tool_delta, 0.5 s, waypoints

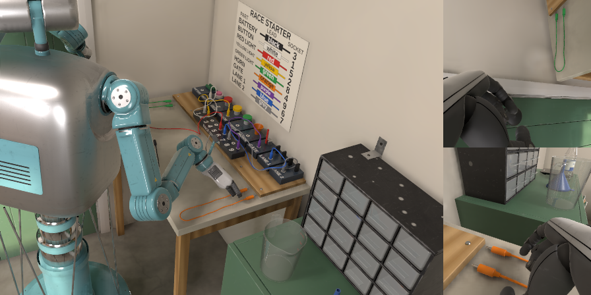R 133 966 1126, 50 81 31, 52 0 -86, 34, tips 15 13 109, 15 80 110, 6 44 75. L -463 698 1413, -48 87 16, -33 -1 -95, 12, tips 18 -28 107, 17 -66 108, 7 -44 74. Base. Camera 994, 5 58 82, 100 -9 0

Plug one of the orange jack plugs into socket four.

R506495504500500500501t500500500i500500500 L500500500501499501501t500500500i500500500m500500499 B500500500
